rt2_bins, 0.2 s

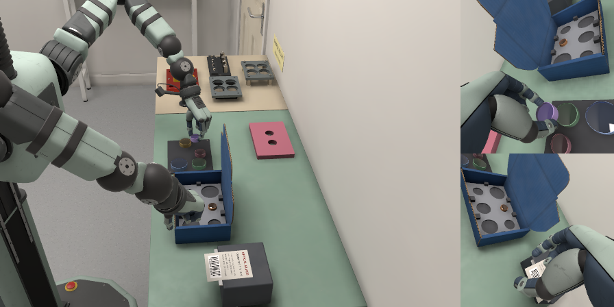R 487 -156 187, -20 5 -98, 67 73 -10, 22, tips 13 15 104, 13 63 105, 6 37 63, -9 34 55. L 428 269 103, -9 -15 -98, -83 55 -1, 13, tips 13 -21 104, 13 -56 105, 6 -37 57, -9 -34 50. Base. Camera 666 -789 878, -10 78 -61, 99 15 3

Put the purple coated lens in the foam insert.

0 128 128 128 128 128 128 185 128 128 128 128 128 128 128 128 128 128 128 128 131 90 129 128 129 131 255 128 128 128 128 128 128 128 128 127 128 127 127 128 128 128
